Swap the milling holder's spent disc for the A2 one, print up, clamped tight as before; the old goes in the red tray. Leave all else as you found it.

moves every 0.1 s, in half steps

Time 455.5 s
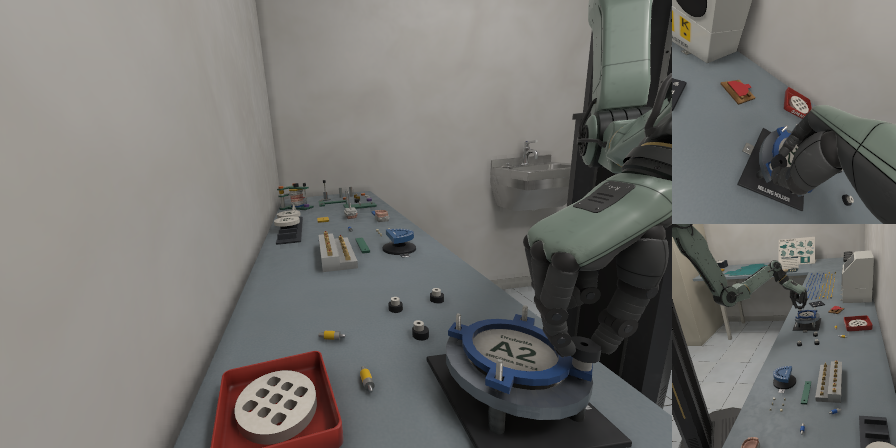C515 R558553319500600499401500511009t519537649i521576650m508554575r487551567e627509396

R501504498503580499500
R501502498502564501500t502506499i500495499
R500502500502530501500t501500500i500500501
R500502500501506498500t500499500i500501500
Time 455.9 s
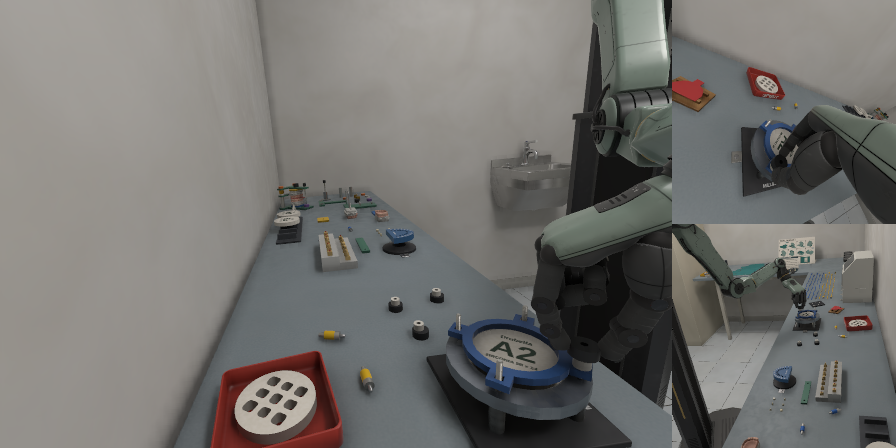C515 R558553318499600500415499552010t519536649i521577650m508554575r487551567e623503384

hold
Rt500499500i500500499
Rt500499500i500501500
Rt500495500i499505500m500500501r500500501
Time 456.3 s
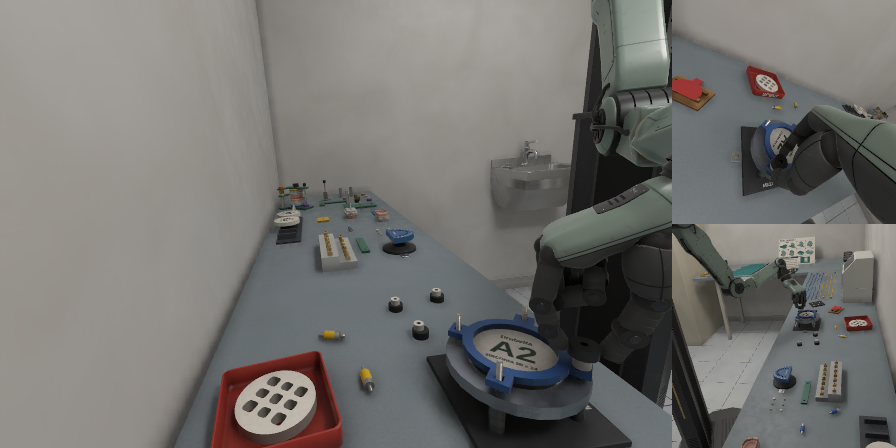C515 R558554318500600500415500552012t519535649i521578650m508554575r487551567e623503384

Rt501493500i499507500m500499506r500498506
Rt501495500i499505500m500499507
Ri500501500m500500507r500499506
Rm499500507r500499506
